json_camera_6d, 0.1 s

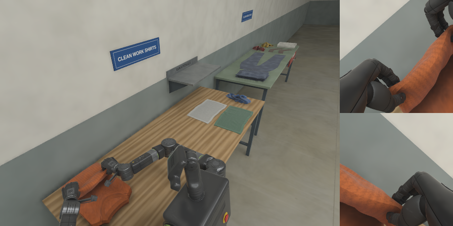R -395 346 1160, -43 52 74, -67 -73 12, 11, tips 15 23 124, 20 49 125, 4 49 125, -13 47 121, -28 91 109. L -506 429 1039, -24 49 84, 36 85 -39, 9, tips 18 -34 124, 20 -59 125, 4 -57 125, -13 -53 122, -28 -54 109. Base. Camera 1045, -5 -85 -53
{"right": {"position": [-0.395, 0.346, 1.160], "rotation": [-0.602, 0.446, -0.662, -0.674, -0.728, 0.123], "gripper": 0.011, "thumb": [0.015, 0.023, 0.124], "index": [0.020, 0.049, 0.125], "middle": [0.004, 0.049, 0.125], "ring": [-0.013, 0.047, 0.121], "little": [-0.028, 0.091, 0.109]}, "left": {"position": [-0.506, 0.429, 1.039], "rotation": [0.901, -0.205, 0.381, 0.358, 0.849, -0.389], "gripper": 0.009, "thumb": [0.018, -0.034, 0.124], "index": [0.020, -0.059, 0.125], "middle": [0.004, -0.057, 0.125], "ring": [-0.013, -0.053, 0.122], "little": [-0.028, -0.054, 0.109]}, "base": [0.000, 0.000, 0.000]}

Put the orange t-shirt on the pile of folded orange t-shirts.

{"right": {"position": [-0.384, 0.361, 1.160], "rotation": [-0.602, 0.452, -0.658, -0.699, -0.697, 0.160], "gripper": 0.000, "thumb": [0.016, 0.037, 0.121], "index": [0.020, 0.043, 0.122], "middle": [0.004, 0.044, 0.123], "ring": [-0.013, 0.048, 0.122], "little": [-0.027, 0.091, 0.109]}, "left": {"position": [-0.494, 0.444, 1.039], "rotation": [0.903, -0.227, 0.365, 0.380, 0.818, -0.431], "gripper": 0.000, "thumb": [0.016, -0.046, 0.120], "index": [0.021, -0.052, 0.124], "middle": [0.004, -0.054, 0.124], "ring": [-0.012, -0.052, 0.122], "little": [-0.028, -0.054, 0.109]}, "base": [0.000, 0.000, 0.000]}
